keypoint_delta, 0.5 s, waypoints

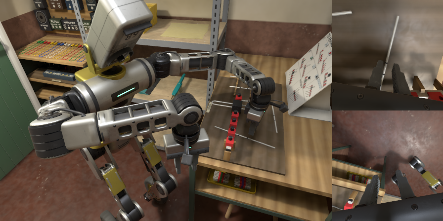R 29 536 421, 0 100 0, -98 0 -18, 35. L 318 661 696, -1 100 0, -55 0 -84, 20. Base. Camera 1547, -3 61 79, 100 5 0

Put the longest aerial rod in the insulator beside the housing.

R500500500 L500543500501501500501501500 B500500500
